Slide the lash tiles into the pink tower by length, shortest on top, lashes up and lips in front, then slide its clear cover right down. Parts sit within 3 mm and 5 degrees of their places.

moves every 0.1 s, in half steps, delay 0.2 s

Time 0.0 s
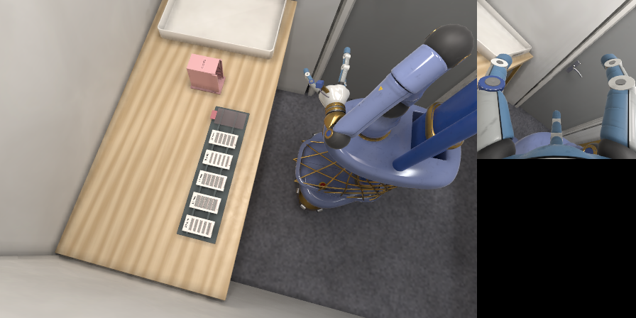C571 R571701395509510599597477493142t500418647i571541647m429541647e613635363

hold
R490500494t500506500i495497500m505497500
R474500486t500512500i490494500m510494500
R472500486t500511500i490494500m510494500
R486498493t500509499i491495499m509495499
Rt500506500i491495500m509495500
Rt500505500i490495500m510495500
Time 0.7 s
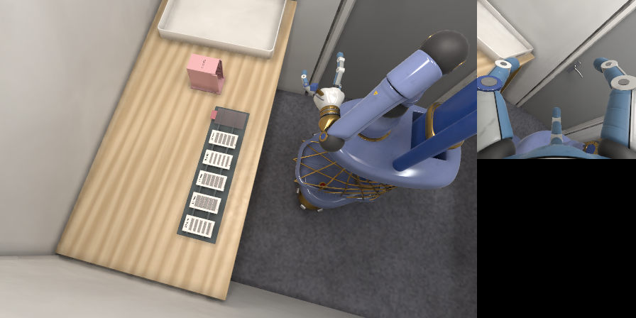C571 R566701393510510599597477493120t500431647i559534647m441534647e610636360

Rt500506500i490494500m510494500
Rt500507500i490494500m510494500
Rt500508500i490494500m510494500
Rt500508500i490494500m510494500
Rt500508500i490494500m510494500
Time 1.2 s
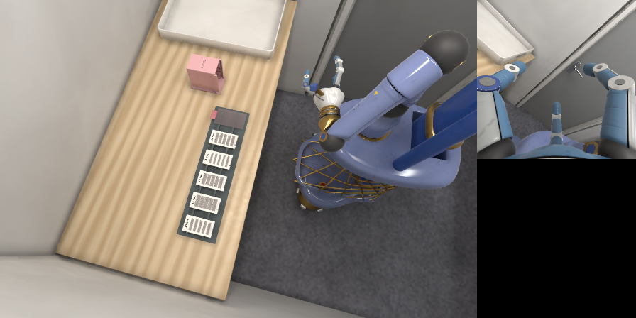C571 R566701393509510599597477493091t500442647i544526647m456526647e611636360

Rt500508500i490494500m510494500 B501504500
Rt500508500i489494500m511494500 B503512500
Rt500511500i489494500m511494500 B505521500
Rt500512500i489494500m511494500 B508529500
Rt500512500i490494500m510494500 B510536500
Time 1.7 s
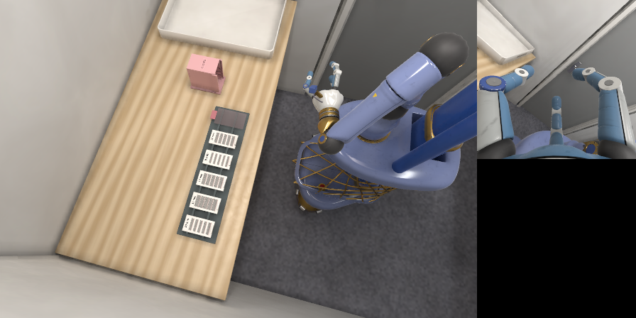C571 R564701388509510599597477493058t500455647i529517647m471517647e608636355

Rt500512500i495497500m505497500 B511543500
Rt500513500i496497500m504497500 B512548499
Rt500512500 B514552499
Rt500506498i490494496m510494496 B514554500
Rt500502500i499500500m501500500 B514555500
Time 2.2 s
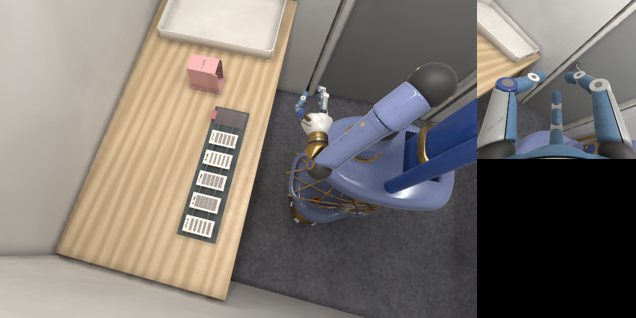C571 R552701367509510599597477493030t500475647i519511647m481511647e596636334

R502500500t500502500i501501500m499501500 B514554500
B513551500
B512547500
B511542499
B509535499
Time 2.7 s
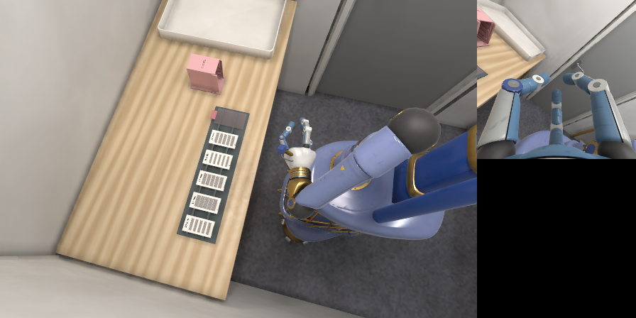C571 R537701341509510599597477493025t500479646i518510646m482510646e581636308

B507527500
B505519500
B503510500
hold
hold
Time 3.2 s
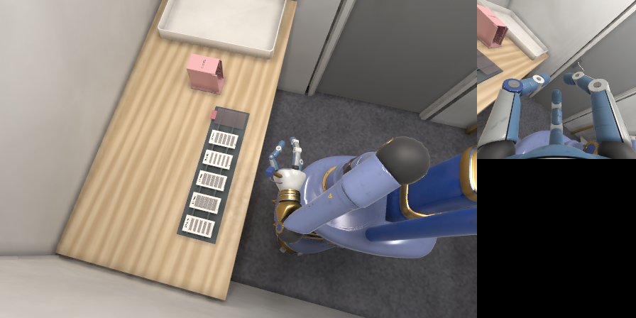C571 R530701329510510599597477493026t500479646i518510646m482510646e575636296

hold
hold
hold
hold
hold
R498504500499500504500
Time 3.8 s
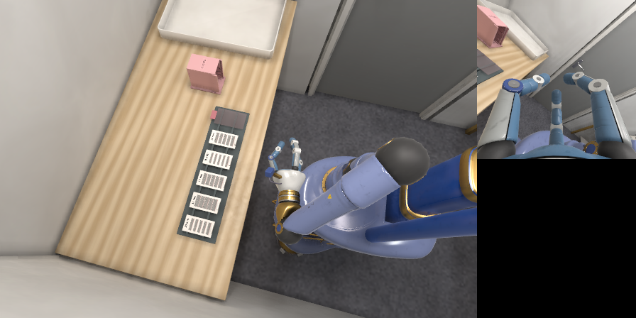C571 R531701329509510599597477493026t500479646i518510646m482511646e575636296

R494510501497500513500
R490518502493500522500
R488524503491500531500
R486530503489502540500
R482538502484504547500
R478544501482504554500e501502494
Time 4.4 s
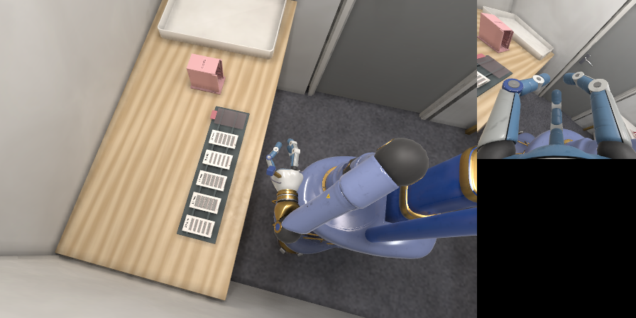C571 R528706330507516598600496493026t500479646i518511646m482511646e574637296

R475548500480508562500e502502491
R472550496477512567500e501500494
R468552495472516574500e499500496
R465554492470520579500e501500498
R464556488466524582500e501500496
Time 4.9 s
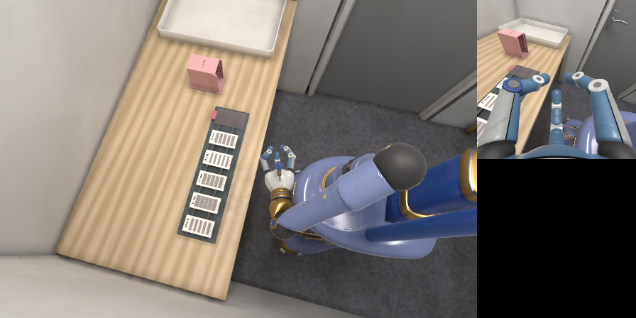C571 R521719330501536593585549481026t500479646i518511646m482511646e573637293

R461556483463530585500e501500496
R458552479459536586500e501502496
R455548476456540584500e501502498
R453544474454546583500e501500498
R452540470450550582500e501500496
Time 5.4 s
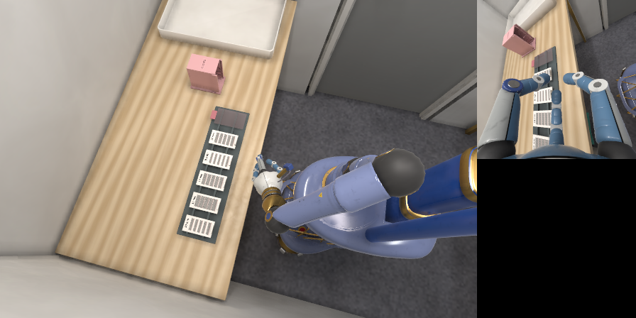C571 R509735325487560579517580443026t500479646i518511646m482511646e572638290

R451534468447552580500e503500497
R449526467446552577500e505500497
R448520465444552569500e503500497
R450514465443552563500e503500497
R453506466442552559500e505500497
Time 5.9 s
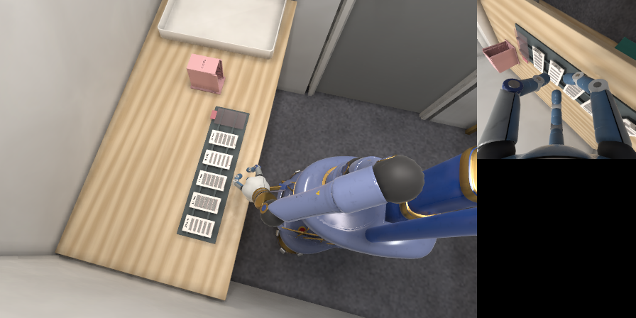C571 R495745316469576557437529428026t500479646i518511646m482511646e572639287

R455500467443550553500e505500497
R458496469445546546500e503500495
R460494470448542541500e503500495
R465490473451538536500e503500495
R470488476456534529500e503500497
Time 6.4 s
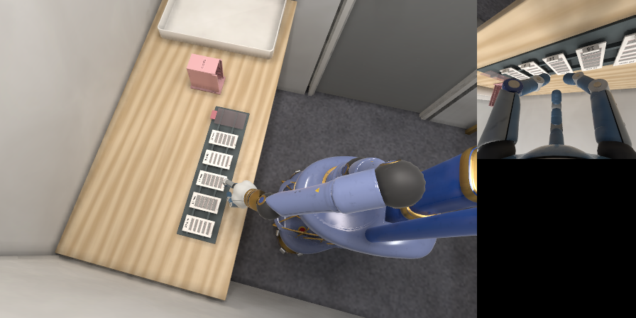C571 R481746306451580535414460469026t500479646i518511646m482511646e572640285

R475488479460528524500e503502497
R479490482466522520500e503502495
R485492487473516517500e503500495
R488492493482512510500e501502496
R492494494489508505500
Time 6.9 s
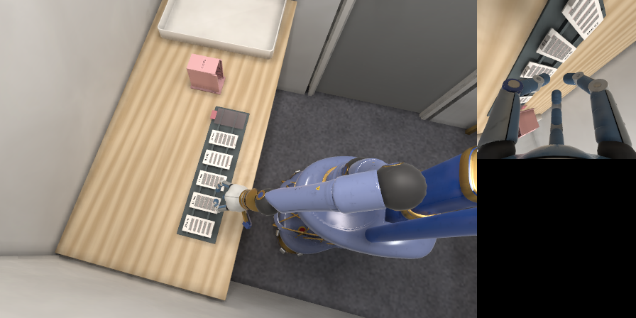C571 R474743300439577520424436512026t500479646i518511646m482511646e573640284

R497498497495502503500
hold
R500500500500500500500
hold
hold
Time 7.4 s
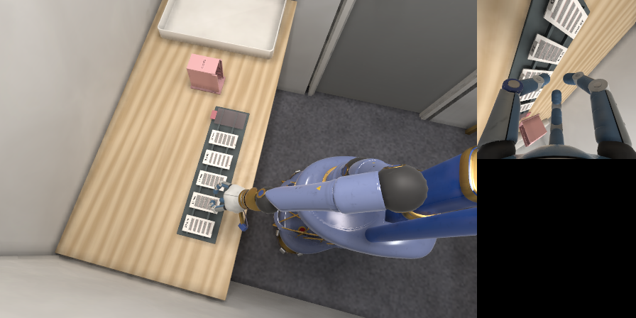C571 R472742298437575518427434520026t500479646i518511646m482511646e573640283

R500514498
R499534494500500498500
R498550490499502496500
R500556490499502494500
R500550492
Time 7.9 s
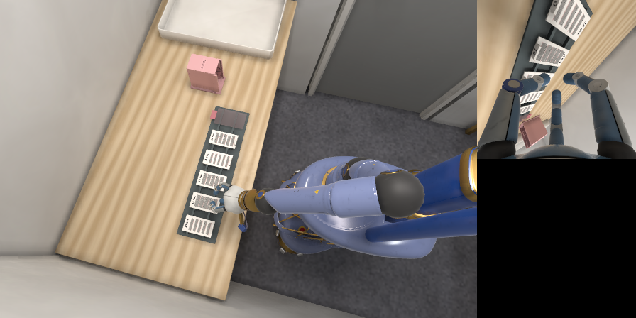C571 R472747297438576518427435521026t500479646i518511646m482511646e569643277

R501540494499500496500
R501526496
hold
hold
hold
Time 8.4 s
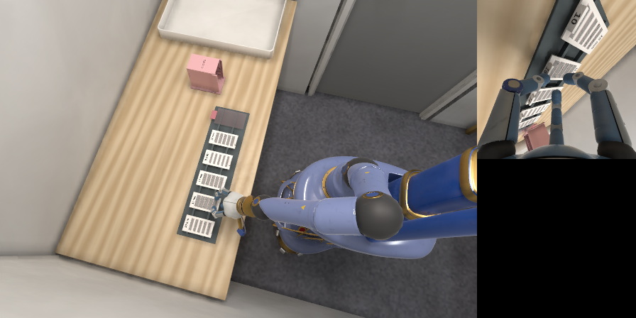C571 R472758296440578518425438522026t500479646i518511646m482511646e563649271

hold
R496514499
R492528500
R492532502
R499528502t500502500i498499500m502499500
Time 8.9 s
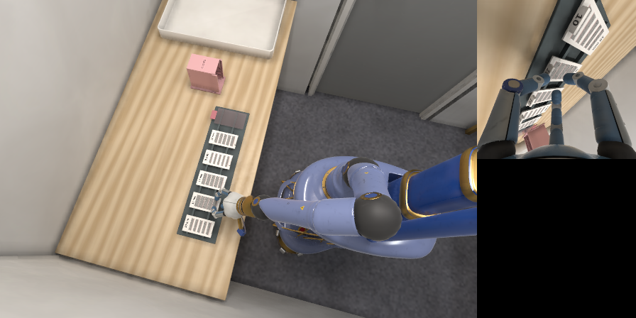C571 R471760296440578518425438522026t500479646i518511646m482511646e561651268

R500518500t500504500i496498500m504498500
R500508500t500504500
Rt500505500i496498500m504498500
Rt500504500i496497500m504497500
Rt500499500i496497500m504497500
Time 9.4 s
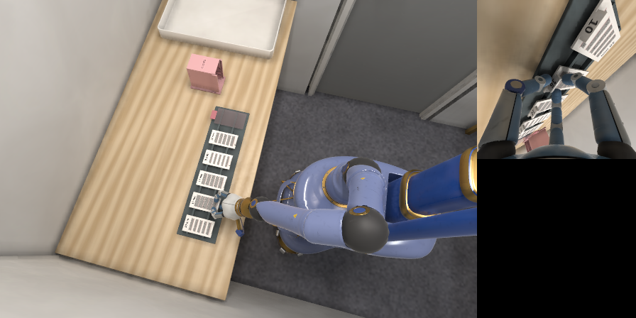C571 R471766296440578518425438522018t500483646i515509646m485509646e558655264

Rt500499500i495497500m505497500
Ri495497500m505497500
Ri495497500m505497500
Ri494496499m506496499
R500496500t500502499i496497499m504497499
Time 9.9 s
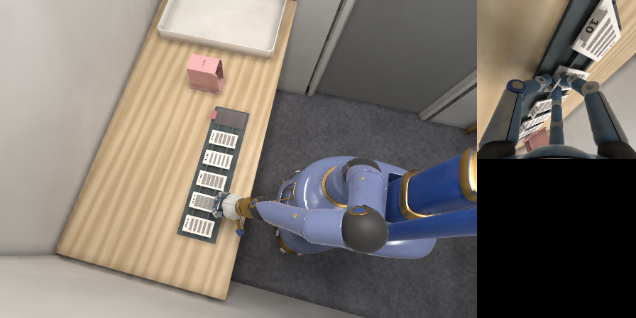C571 R471766296440578518425438522011t500483647i510506647m490506647e558655265

R500480500t500507497i493495495m507495495
R500462500i493496495m507496495
R500456500t500508497i493496495m507496495
R500462500m507496496
R500478500
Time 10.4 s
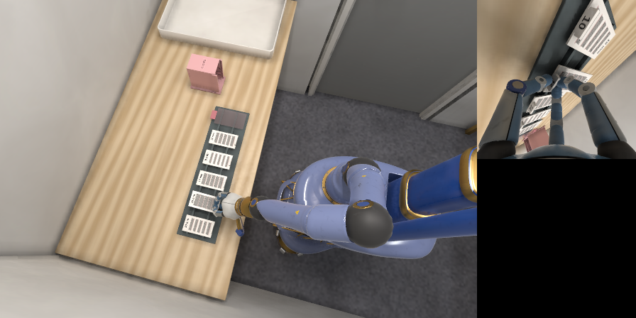C571 R471760296440578518425438522005t500484647i506504646m494504646e562649271

hold
hold
hold
R508500527
R517502555
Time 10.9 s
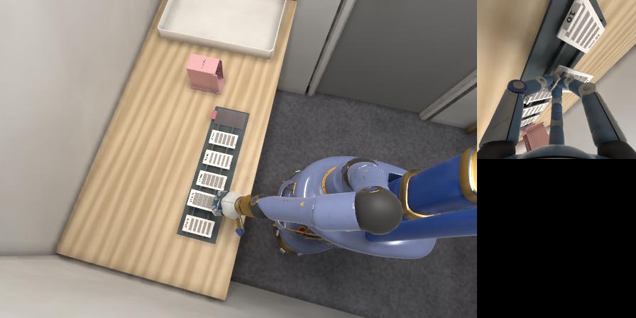C571 R471756296440578518425438522004t500484647i506504646m494504646e563647274

R527504578e494494516
R529504588498500500500e488494519
R530502593e483494525
R531502595e478496530
R531502595e475496535
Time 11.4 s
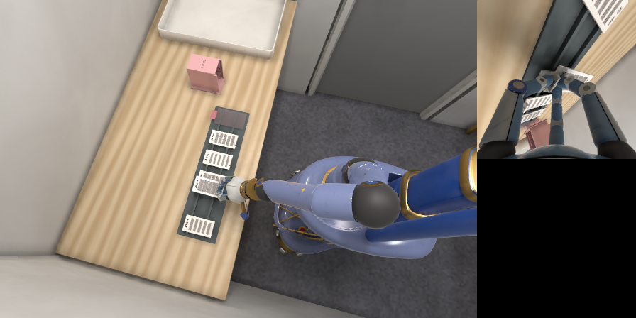C571 R476757314440578517425438522004t500484647i506504646m494504646e560646279

R531502595e472498539
R529502594e469500542
R529502594e465504543
R529502594e464506546
R529502594e460510549
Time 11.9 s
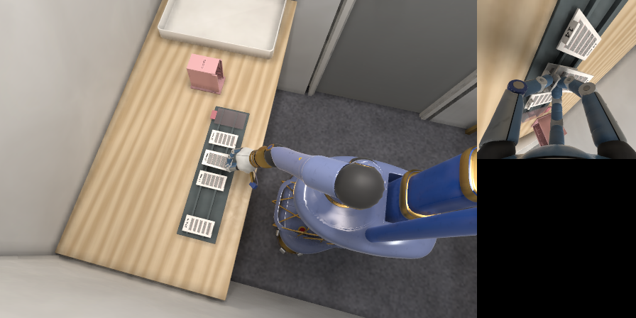C571 R485757341440578517425438522004t500484647i506504646m494504646e552645290

R529502596e459514551
R529502596500502500500e457518553
R529500596e460520557
R529500596500502498500e463522560
R529500596499500496500e465524562
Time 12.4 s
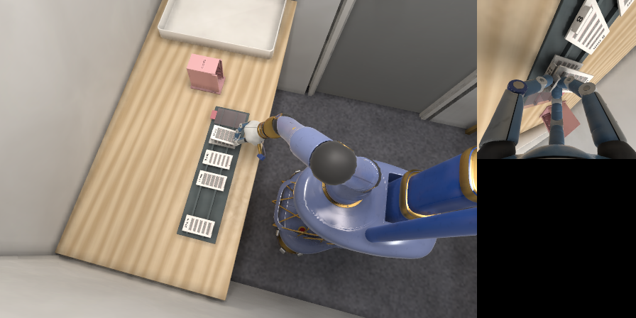C571 R493758367440578517425438522004t500484647i506504646m494504646e541649304

R529500596500500492500e468528563
R529500598499502488500e469530561
R527500596498502484500e471534560
R525504595498502484500e474538562
R523508589499502488500e476542563
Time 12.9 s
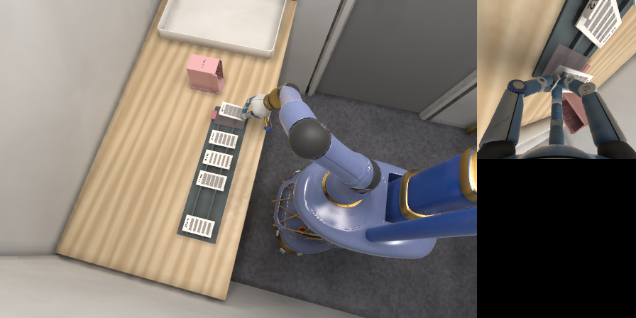C571 R501759394447583516420444523004t500484647i506504646m494504646e532657321

R517516580500502492500
R511524571
R506526558
R504522544
R502512524
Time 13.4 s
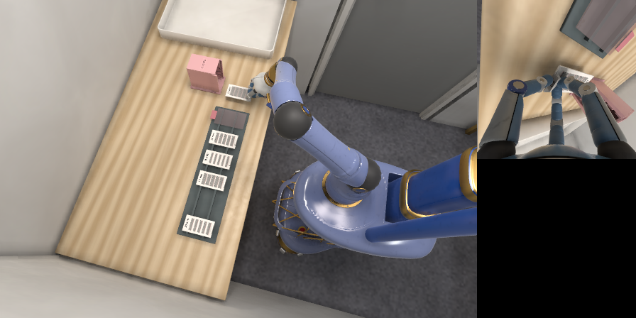C571 R506764416454588515416452524004t500484647i506504646m494504646e527668338

hold
hold
R500498498500500500500
R500500500
hold
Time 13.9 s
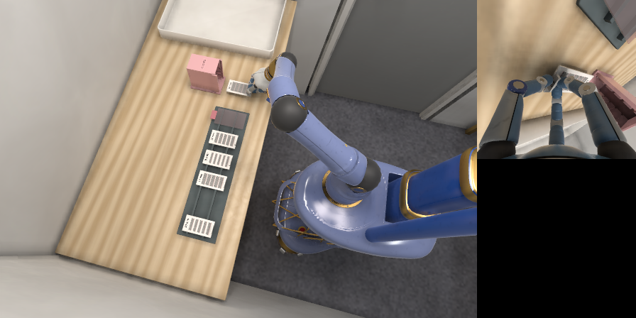C571 R506766420454588515416452524004t500484647i506504646m494504646e527670341

R498500500
R489500507
R480502513500498500500
R479504513
R479504513500498500500
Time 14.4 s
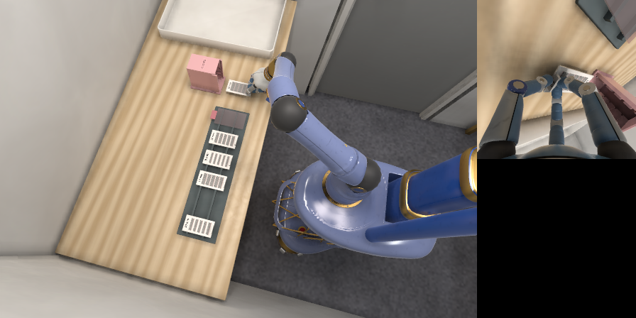C571 R505767421454588515416452524004t500484647i506504646m494504646e526671342

R480502509
R481498507
R481498507
R481500507
R479500505
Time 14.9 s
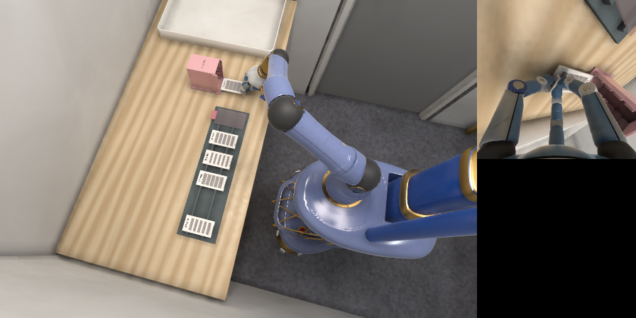C571 R499767424454588514415452523004t500484647i506504646m494504646e525674343

R479498505
hold
hold
hold
hold
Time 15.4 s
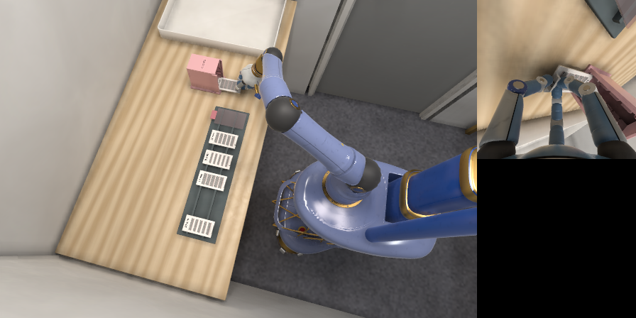C571 R495767425454588514415452523004t500484647i506504646m494504646e524676343

R481500505
R463500511
R456500513
R458498512
R460498512e489524505
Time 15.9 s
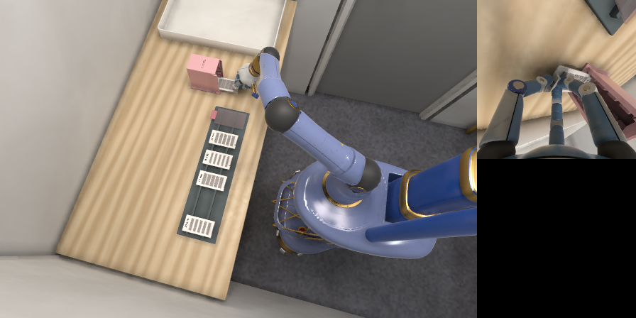C571 R489767427454588513415452523004t500484647i506504646m494504646e523678344

R462498513
R475498508t500504498i497498497m503498497
Rt500500499i504502499m496502499
Rt500498500i508505500m491504500
Rt500498500i508504501m491504501
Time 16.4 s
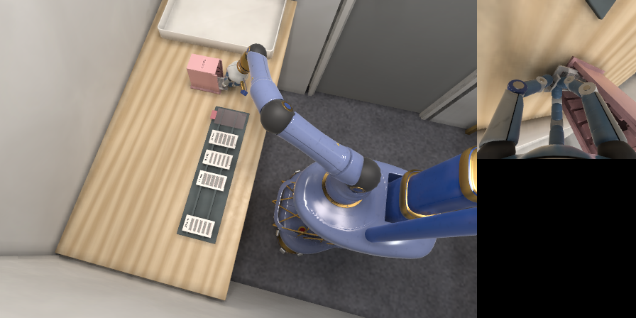C571 R480767429454588513415453523005t500484647i507504646m494505646e521683345

Ri507503501m492503501
R500498500500500502500i503501501m497502501
R504488499503500512500m499500500
R510480500507498521500t500503500i498499500m502499500
R523486494506498527500t500505500i495497500m504497500
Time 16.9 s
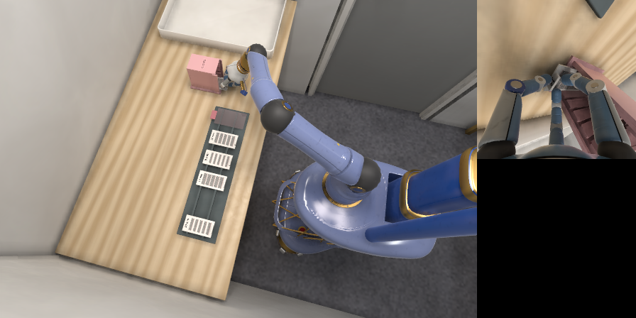C571 R480767429453587514416451523020t500482646i516509647m484509647e522681345

R535496490507498529500m504498500
R535510490505498521500t500505500i495497500m505497500
R527520492503500514500t500505500i495497500m505497500
R511520495500500508500t500505500i495497500m505497500
R500514500t500505500i495497500m505497500
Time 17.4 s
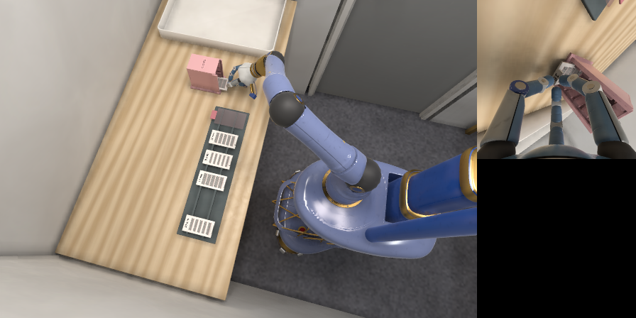C571 R487765428435573518429432518008t500488647i510506647m489506647e527675348

R486508503t500505500i495497500m505497500
R475502508t500503499i496498498m504498498
R469498509t500505497i493496496m507496496
R463498511t500506497i493496496
R462500511e487518497
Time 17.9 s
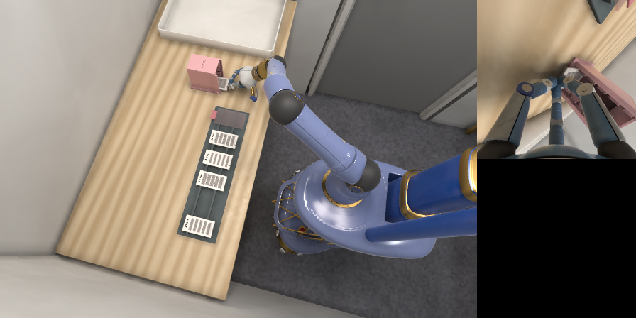C571 R484768428433572518431430519000t500492647i507504648m493504648e526677349

R463500511t500505498
R471498507502500500500
R482498504
hold
hold
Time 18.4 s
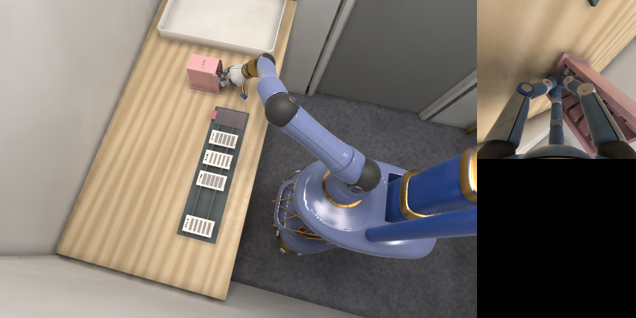C571 R475768431433572518430431518000t500493647i506503648m493504647e524681349

R498500500
hold
R502498500t500504498i494497497
R525494492i494498497m506497497
R544484479498500500500m506497497
R544462459498500499500t500499498i499500498m502500498
R529448442497498495500t500491499i507504499m494504499
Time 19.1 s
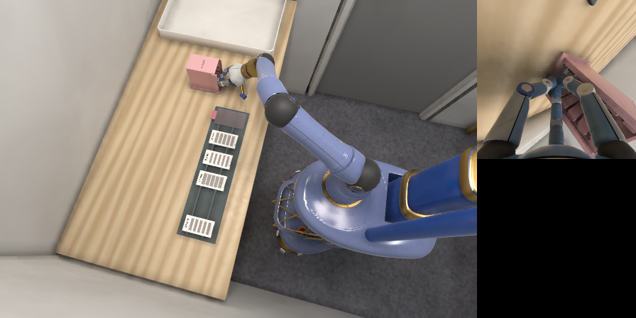C571 R478767430433572519431430518000t500493647i506504648m493504647e525677348

R514452421497498495500t500486499i512508499m489507499e512440431
R507466408497500495500t500488500m489506500
R501482399
R496494396i503501500
R495500394499500496500e522462427
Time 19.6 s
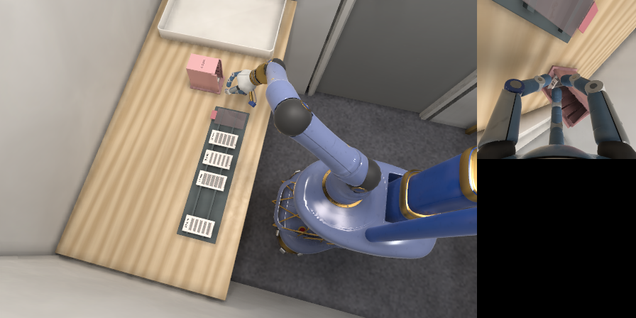C571 R484756410435574518428433519023t500479646i516511646m484510646e530661330

R495500394t500501500e524464427
R495500394e531466433
R496500396497500497500e539466439
R496500396e542468443
R496500396e545470446
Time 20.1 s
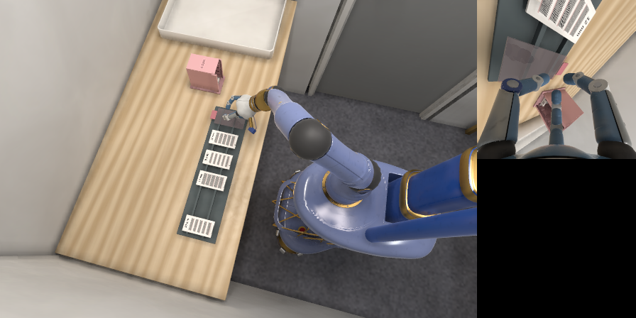C571 R483755382436575518428434520026t500479646i518511646m482510646e538651311

R496500398499500496500e548474450
R496500398e549478453
R496500398e549480457
R496500398500500498500e548484458
R496500398e543488457
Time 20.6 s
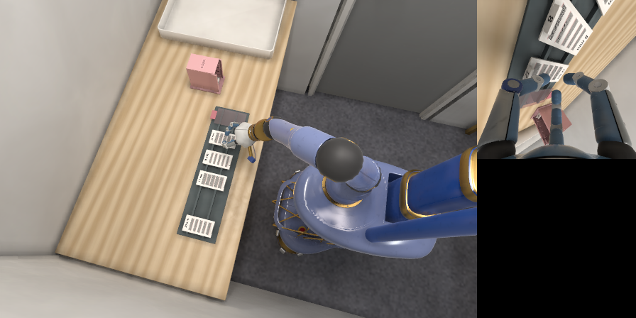C571 R482755353438576518427435521026t500479646i518511646m482510646e551644297

R497502400499500496500e539494456
R492504407e529502456
R488510416500500498500e516508457
R488514431500500498500e503512462
R488514451497500497500e497512472
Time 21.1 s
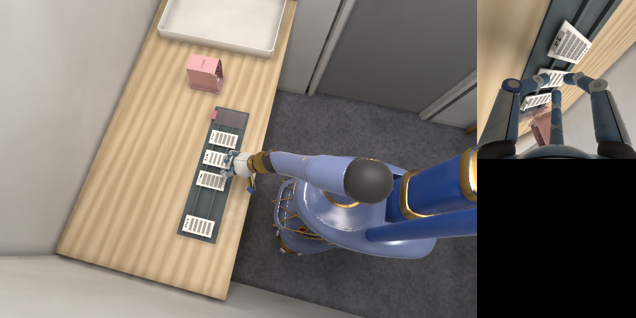C571 R480756326440578518425437522026t500479646i518511646m482510646e560643284

R492510475e494508485
R496504493e497502497
Re500500502
hold
hold
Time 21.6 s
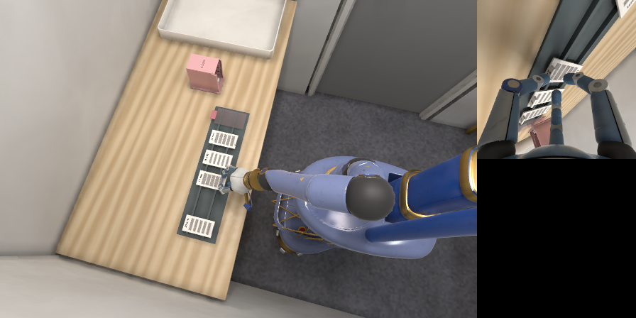C571 R478758317441579517424439523026t500479646i518511646m482510646e560645280

R495512505
R491524506500498500500
R493528504
R499524502t500501500i498499500m502499500
R500516500t500504500i496498500m504498500
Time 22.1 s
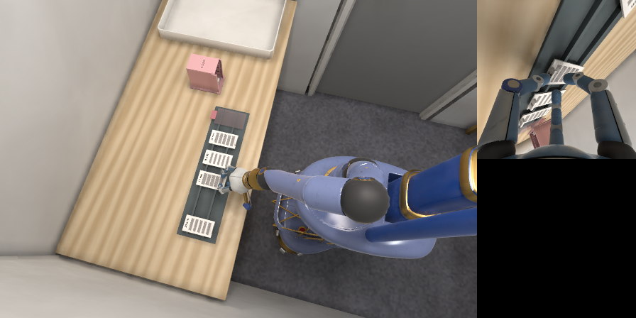C571 R477762318441579517424439522026t500479646i518511646m482510646e555649277

R500508500
Rt500504500i496497500m504498500
Rt500504500i496497500m504498500
Rt500504501i496497500m504498500
Rt500499500i496497500m504497500
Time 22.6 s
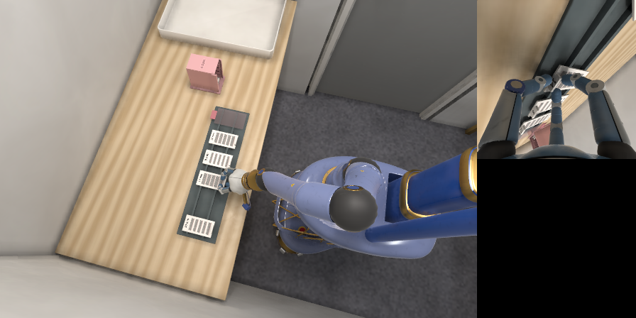C571 R477765318441579517424439522017t500484646i514508647m486508647e553651275

Ri495497500m505497500
Ri495497499m505496499
Ri495497499m505496499
R500496500i495497499m505497499
R500480500i495497500m505497500
